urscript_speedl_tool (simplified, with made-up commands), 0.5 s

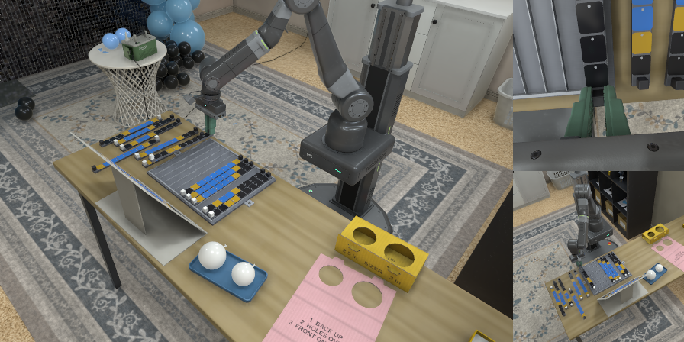R -150 781 1163, -6 100 -6, -72 0 69, 11. Base. Camera 841, 1 64 77, 100 -2 0

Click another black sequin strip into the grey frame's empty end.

speedl(in_tool([0.002, -0.003, 0.049, 0.01, -0.10, 0.00]), a=5)
rq_move(255)
set_base([0.000, 0.000, 0.000])
